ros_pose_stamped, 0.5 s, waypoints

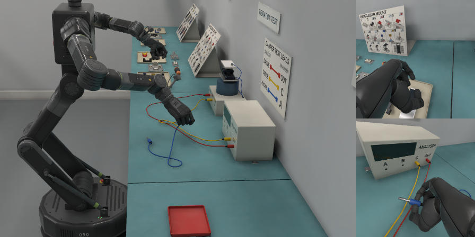R 490 -408 61, 31 23 -92, 60 -80 0, 2, tips 17 34 106, 19 58 107, 6 45 62, -10 43 56, -22 41 51. L 420 304 162, 22 -30 -93, -80 -60 0, 14, tips 17 -26 106, 17 -68 108, 6 -43 74, -10 -40 66, -21 -39 59. Base. Camera 249 -2223 823, 10 92 -37, 99 -10 2
right_pose: {position: {x: 0.4903, y: -0.4083, z: 0.0613}, orientation: {x: -0.931, y: -0.307, z: -0.189, w: 0.063}}
right_gripper: {position: 0.0021}
right_thumb: {thumb_x: 0.0171, thumb_y: 0.0343, thumb_z: 0.1057}
right_index: {index_x: 0.0188, index_y: 0.0575, index_z: 0.1074}
right_middle: {middle_x: 0.0065, middle_y: 0.0453, middle_z: 0.0622}
right_ring: {ring_x: -0.0105, ring_y: 0.0431, ring_z: 0.0562}
right_little: {little_x: -0.0221, little_y: 0.0415, little_z: 0.0511}
left_pose: {position: {x: 0.4197, y: 0.3045, z: 0.1621}, orientation: {x: 0.878, y: -0.438, z: 0.171, w: 0.087}}
left_gripper: {position: 0.0142}
left_thumb: {thumb_x: 0.0172, thumb_y: -0.0262, thumb_z: 0.1063}
left_index: {index_x: 0.0174, index_y: -0.0676, index_z: 0.1077}
left_middle: {middle_x: 0.0059, middle_y: -0.0432, middle_z: 0.0740}
left_ring: {ring_x: -0.0101, ring_y: -0.0401, ring_z: 0.0658}
left_little: {little_x: -0.0213, little_y: -0.0387, little_z: 0.0593}
base: {forward: 0.0000, left: 0.0000, turn_left: 0.000}

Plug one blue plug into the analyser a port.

right_pose: {position: {x: 0.5370, y: -0.4001, z: 0.0575}, orientation: {x: -0.973, y: -0.115, z: -0.197, w: 0.022}}
right_gripper: {position: 0.0000}
right_thumb: {thumb_x: 0.0179, thumb_y: 0.0411, thumb_z: 0.1025}
right_index: {index_x: 0.0202, index_y: 0.0485, index_z: 0.1020}
right_ring: {ring_x: -0.0102, ring_y: 0.0430, ring_z: 0.0560}
right_little: {little_x: -0.0214, little_y: 0.0417, little_z: 0.0518}
left_gripper: {position: 0.0146}
left_thumb: {thumb_x: 0.0169, thumb_y: -0.0259, thumb_z: 0.1060}
left_index: {index_x: 0.0173, index_y: -0.0675, index_z: 0.1076}
left_middle: {middle_x: 0.0058, middle_y: -0.0433, middle_z: 0.0735}
left_ring: {ring_x: -0.0102, ring_y: -0.0401, ring_z: 0.0657}
left_little: {little_x: -0.0209, little_y: -0.0388, little_z: 0.0593}
